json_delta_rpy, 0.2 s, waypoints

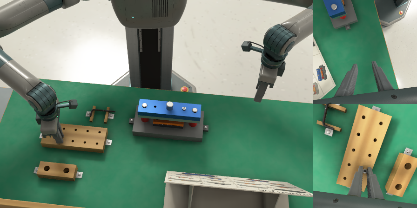R 585 -333 897, 0 0 -100, 100 4 0, 12. L 516 368 1057, 0 0 -100, -95 31 0, 41. Base. Camera 1268 0 2117, -56 1 -83, 2 100 0

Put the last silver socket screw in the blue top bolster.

{"right": {"position": {"x": 0.0, "y": 0.0, "z": 50.0}, "rotation": {"roll": 0.1, "pitch": 0.0, "yaw": 0.0}, "grip": 0.00}, "left": {"position": {"x": 0.4, "y": 0.5, "z": -0.4}, "rotation": {"roll": 0.4, "pitch": -0.3, "yaw": 0.0}}}
